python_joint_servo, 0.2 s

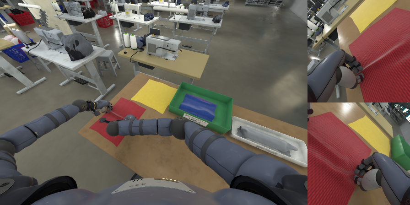R joints 50 -16 -96 68 15 -97 112, 438 157 14, 4 -1 -100, 92 -39 4, 4, tips 16 40 122, 21 57 124, 4 62 124, -12 57 122, -27 59 109. L joints 37 59 -61 83 79 -31 -17, 551 341 14, 4 -2 -100, -86 51 -4, 8, tips 15 -39 123, 21 -60 125, 4 -62 125, -12 -58 122, -27 -60 109. Torso joints 762. Base. Head 0 52. Camera 124 -1 666, 62 0 -79, 0 -100 0
right.servo_j([0.866, -0.273, -1.668, 1.193, 0.263, -1.698, 1.958])
right.gripper.move(0.004)
right.move_thumb(0.016, 0.040, 0.122)
right.move_index(0.021, 0.057, 0.124)
right.move_middle(0.004, 0.062, 0.124)
right.move_ring(-0.012, 0.057, 0.122)
right.move_little(-0.027, 0.059, 0.109)
left.servo_j([0.650, 1.033, -1.070, 1.449, 1.371, -0.532, -0.300])
left.gripper.move(0.008)
left.move_thumb(0.015, -0.039, 0.123)
left.move_index(0.021, -0.060, 0.125)
left.move_middle(0.004, -0.062, 0.125)
left.move_ring(-0.012, -0.058, 0.122)
left.move_little(-0.027, -0.060, 0.109)
torso.move(0.762)
base.move(0.000, 0.000, 0.000)
head.move(-0.002, 0.909)

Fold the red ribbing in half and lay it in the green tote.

right.servo_j([0.849, -0.269, -1.644, 1.199, 0.239, -1.707, 1.938])
right.gripper.move(0.001)
right.move_thumb(0.016, 0.048, 0.119)
right.move_index(0.021, 0.052, 0.123)
right.move_middle(0.004, 0.058, 0.124)
right.move_ring(-0.012, 0.056, 0.122)
right.move_little(-0.027, 0.058, 0.109)
left.servo_j([0.651, 1.039, -1.071, 1.459, 1.364, -0.541, -0.291])
left.gripper.move(0.000)
left.move_thumb(0.017, -0.050, 0.119)
left.move_index(0.021, -0.054, 0.122)
left.move_middle(0.004, -0.059, 0.123)
base.move(0.000, 0.000, 0.001)
